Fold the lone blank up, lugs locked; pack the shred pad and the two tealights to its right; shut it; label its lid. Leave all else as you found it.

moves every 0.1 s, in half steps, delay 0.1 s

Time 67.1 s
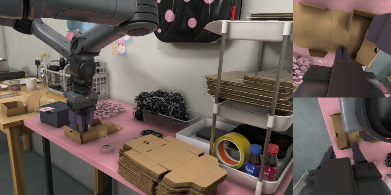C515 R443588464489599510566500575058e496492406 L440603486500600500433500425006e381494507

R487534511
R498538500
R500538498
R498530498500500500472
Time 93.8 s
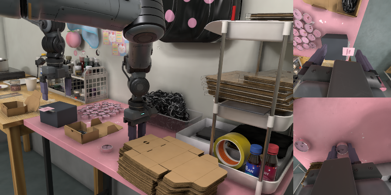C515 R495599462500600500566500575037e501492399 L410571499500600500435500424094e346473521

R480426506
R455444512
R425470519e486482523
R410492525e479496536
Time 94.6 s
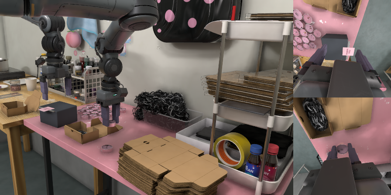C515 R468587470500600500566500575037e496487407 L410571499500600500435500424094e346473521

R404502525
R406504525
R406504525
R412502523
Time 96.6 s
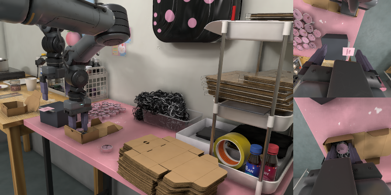C515 R438600478500600501566500575042e478498425 L410571499500600500435500424094e346473521

R500468500
R504440498500500500516
R524442482
R544460458
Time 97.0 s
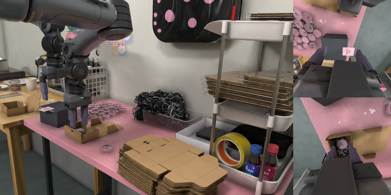C515 R438591477500600501566499575042e479494424 L410571499500600500435500424094e346473521

R560478438498500500500
R570494429e564484432
R573500427e561488426
R575500426e557488422
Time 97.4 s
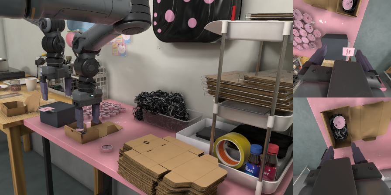C515 R454587462500600500566500575058e495489408 L410571499500600500435500424094e346473521

R573502427
R570506431
R551524449
R531542471
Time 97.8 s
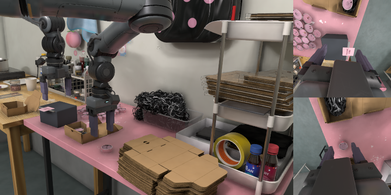C515 R468588448500600500566500575058e503488395 L410571499500600500435500424094e346473521

R513534487
hold
hold
hold
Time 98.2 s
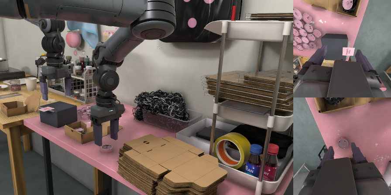C515 R470594445500600500566500575058e505491390 L410571499500600500435500424094e346473521

hold
hold
R498500502
hold
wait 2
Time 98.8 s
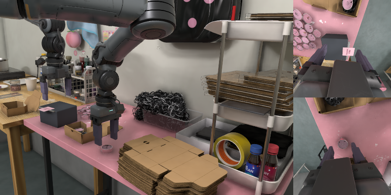C515 R470594446500600500566500575058e505491391 L410571499500600500435500424094e346473521

R500516502500500500497
R502532504
R502538502
R502532500
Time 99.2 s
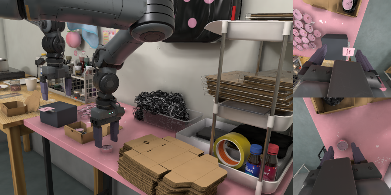C515 R470598446500600500566500575058e504494392 L410571499500600500435500424094e346473521

R502520498
R500506500500500500497e498498504
Re499490506
R500498502500500500497
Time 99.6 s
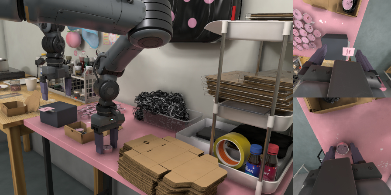C515 R470602446500600500566500575052e504495393 L410571499500600500435500424094e346473521

hold
R500500498500500500497
hold
R500500500500500500497
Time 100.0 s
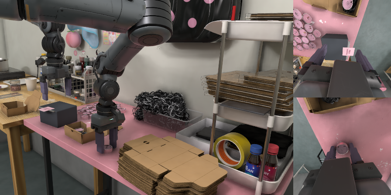C515 R470602446500600500566500575046e504495392 L410571499500600500435500424094e346473521

hold
R500500500500500500497
hold
R500500500500500500497
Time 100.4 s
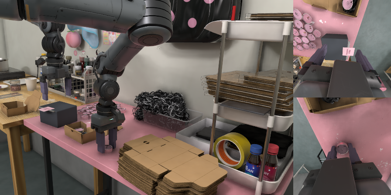C515 R470602446500600500566500575040e504495393 L410571499500600500435500424094e346473521

hold
R500500500500500500497
hold
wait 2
R500468500
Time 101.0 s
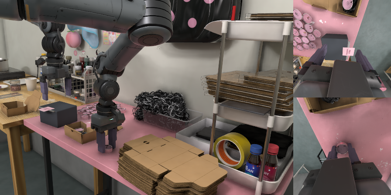C515 R470602446500600500566500575037e504495393 L410571499500600500435500424094e346473521

R498438502
R489430513
R474440527
R454466545
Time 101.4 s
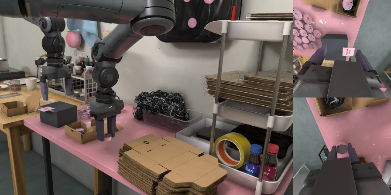C515 R469590448500600500566500575037e504489392 L410571499500600500435500424094e346473521

R441492558
R434504565
R434506565e451506573
R436504562e445506574
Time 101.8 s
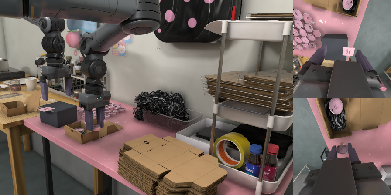C515 R454588462500600500566500575037e495489409 L410571499500600500435500424094e346473521

R441504560e448506561
R463502536
R489500511
hold
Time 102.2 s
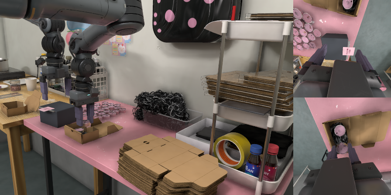C515 R446588471500600500566500575037e487490418 L410571500500600500435500424094e346473521

hold
hold
hold
R500516498500502500500
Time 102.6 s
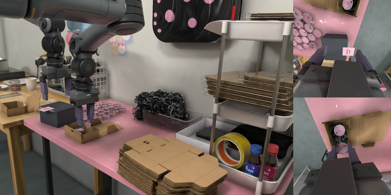C515 R446588470500600500566500575037e487490418 L410571499500600500435500424094e346473521

R498530498
R496536500
R498534500
R502534500
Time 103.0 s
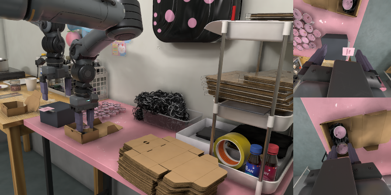C515 R446595470500600500567500574037e486495418 L410571499500600500435500424094e346473521

R502532500500500498505
R500518500
hold
R500500500
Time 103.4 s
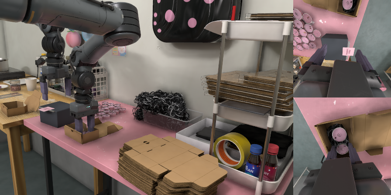C515 R446600470501600500567500574042e485497419 L410571499500600500435500424094e346473521

hold
hold
hold
R500496500 L502500498500500500460
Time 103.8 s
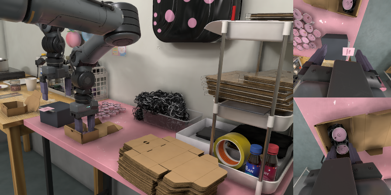C515 R446600470501600500567500574042e485497419 L410571499500600500435500424094e346473521

R500474500 L507502485500500500460
R502450502500500500460 L513504473500502500460
R515444509500500500460 L519506468
R530452515500500500460 L519506468500502500460
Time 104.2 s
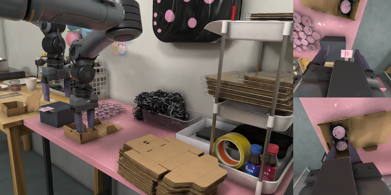C515 R447591471501600500567500574042e487493418 L412572495500600500434500425068e350474520

R551472529e506474497 L517506466500502500460
R566490540500500502472e502480500 L517506466500502500465
R575498545 L519506466
R571500549502500502500 L521508466
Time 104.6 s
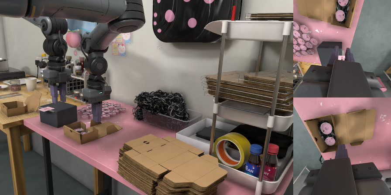C515 R460587479500600500567500574000e487488418 L416574487500600500433500425018e357475519

R552506561507500505500 L536520456
R531512573511500513500 L551536445
R524514580513500515500 L560544438e583528464
R524512582515500515500 L558544438
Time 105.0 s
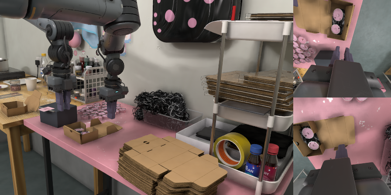C515 R469589494492599507567501574000e483492422 L427580476500600500433500425018e372480513

R522512584516500517500 L546548451
R520512578515500515500 L533550465
R511508549511500509500 L518532482
L506510495
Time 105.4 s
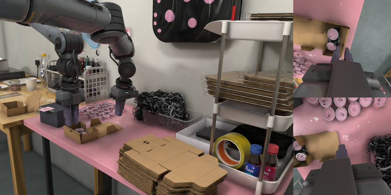C515 R473591509481597516566500575000e472497429 L434590468500600500433500425018e382487507

hold
R500500500
hold
L500500500
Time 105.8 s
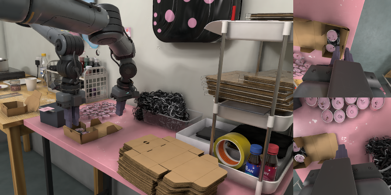C515 R473591509481597517567500575000e472497429 L434590468500600500433500425018e382487507

hold
hold
hold
hold
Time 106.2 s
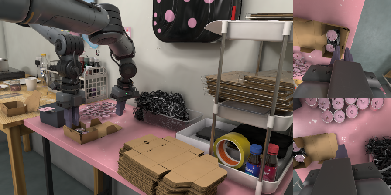C515 R473591509482597517567500575000e473497429 L434590468500600500433500425018e382487507

hold
hold
hold
hold
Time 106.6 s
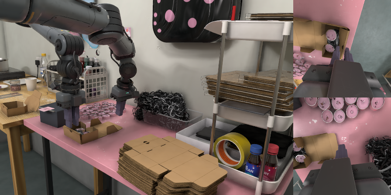C515 R473591509482597517567500575000e473497429 L434590468500600500433500425018e382487507

hold
hold
hold
hold
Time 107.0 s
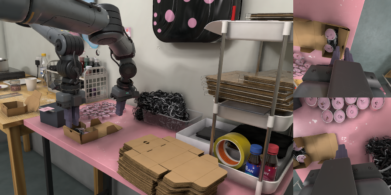C515 R473591509482597517567500575000e473497429 L434590468500600500433500425018e382487507

hold
hold
L498516498
L498532498
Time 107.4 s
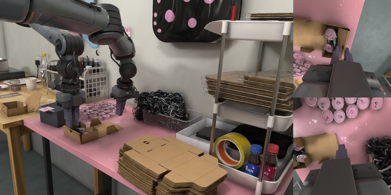C515 R473591509482597517567500575000e473497429 L434590468500600500433500425018e382487507

L498538496500502500500
L498536496
L498538496500500500493
hold
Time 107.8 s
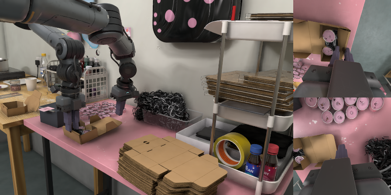C515 R473591510482597517567500575000e472497429 L434593467499600499433499426020e382490507

hold
L502536504504500496495
L502536504
hold
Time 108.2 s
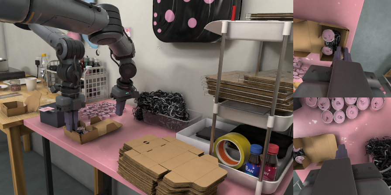C515 R473591510482597517567500575000e472498429 L434593468499600499433499426011e382490507

L498544498
L498552496
R500502496 L500500496500500500500
L500500496500500500503
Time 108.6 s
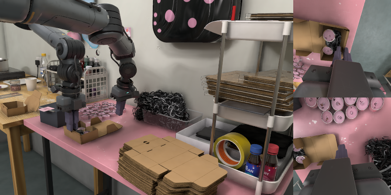C515 R473592510482597517567500575000e472498429 L434593467498600499433498426010e382490507

hold
R500496502
hold
L500500498500500500497
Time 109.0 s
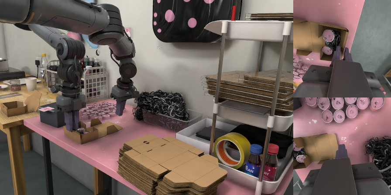C515 R473591509482597517567500575000e473498429 L434593467499600499433499426015e382491506

L500500498500500500504
L498498498502500498500
L496498498
L496508500
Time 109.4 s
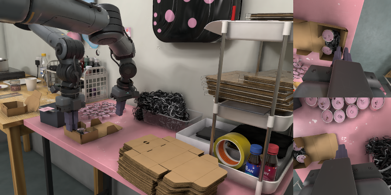C515 R473591509482597517567500575000e473497429 L434593467500600500433500426012e382490507

L500520502
L502524502
L502522502
L500516500
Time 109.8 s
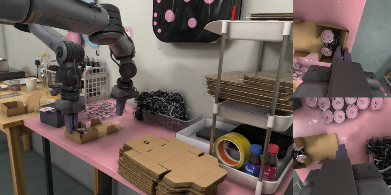C515 R473591509482597517567500575000e473497429 L434597467500600500433500426019e382493506

L500506500500498498500
hold
L500500500500500500493
hold
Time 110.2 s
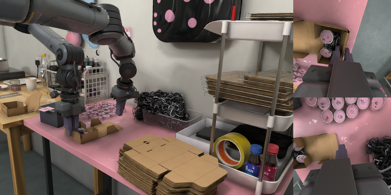C515 R473591509482597517567500575000e473497429 L434598467501600500433500426019e382494506

hold
hold
L500500500500500500493
L500500500
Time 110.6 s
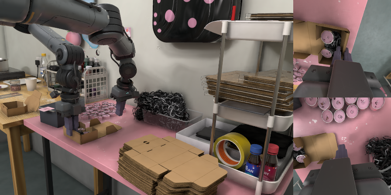C515 R473591509482597517567500575000e473497429 L434598467501600500433500426013e382494506

L500502500
L500510500
L500516500500500500496
L500516500
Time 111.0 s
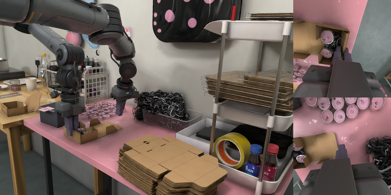C515 R473591509482597517567500575000e472497429 L434598467501600500433500426012e382494506

hold
hold
R499500494 L500516500500500500510
R495492468502500504500 L500508500500500500503
R492482438505500508500 L500502500
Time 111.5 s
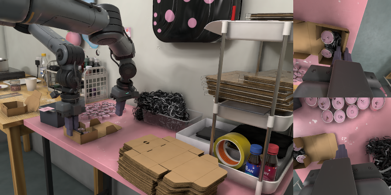C515 R473592509482597517567500575000e473497428 L434598467500600500433500426012e382494506

R493476422507500509500 L500500498498498498500
R484478419509500509500 L500500498495498494500
R470486419507500507500 L498500500495500492500
R460492421505498508500 L498500500495500492500
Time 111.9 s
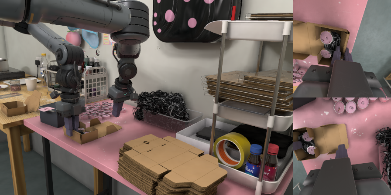C515 R471587494476595522567500574000e493496409 L434598467502600498434500425015e381494507

R453496428505498508500 L498500500495500494500
R447500431505500508500 L500500502495500494500
R443504431505500508500e524530435 L500500500495500492500e481496510
R444504435505500506500e518526440 L498500500495500492500
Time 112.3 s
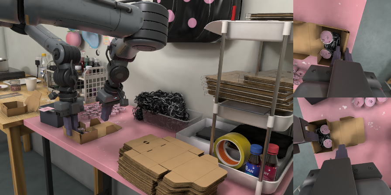C515 R461586478472593525567500575000e503499393 L434598467507600495434501425015e376495510

R442504441504500504500 L498500500495500492500
R441506449502500504500 L500500500495500492500
R446514459 L500500500495500494500
R455520470 L500500500495500494500
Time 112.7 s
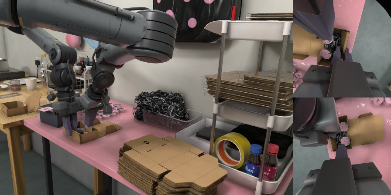C515 R448587464469591528567500574000e505504383 L434598467513599491434502425015e372495512

R474520484
R492516497
R504512502
R504510504
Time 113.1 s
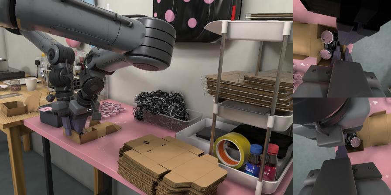C515 R442591461468591528567500574000e505508382 L434598467516598489434502425015e370495513

hold
R500508498
L500500500500500500485
hold
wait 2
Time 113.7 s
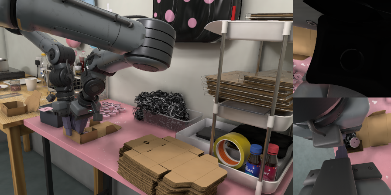C515 R442592461468590528567500574000e504508382 L434598467516598489434502425015e370495513

hold
hold
hold
hold
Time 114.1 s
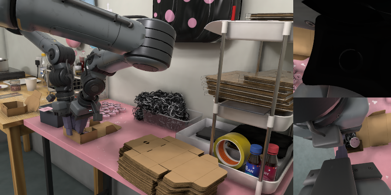C515 R442591461468590528567500574000e504508382 L434598467516598489434503425010e370495513

hold
hold
hold
R500504498
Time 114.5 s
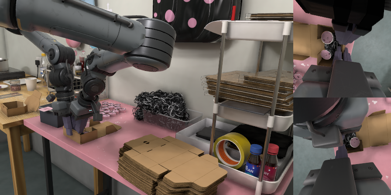C515 R442591461468590528567500574000e504508382 L434598467516598489434503425010e370495513

R500502498
hold
hold
hold
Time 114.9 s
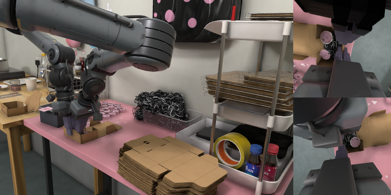C515 R442591461468591528567500574000e505508383 L434598467516598489434502425006e370495513

hold
R502506500
R502508500 L500500502500500498512
hold
L500500502498500500500
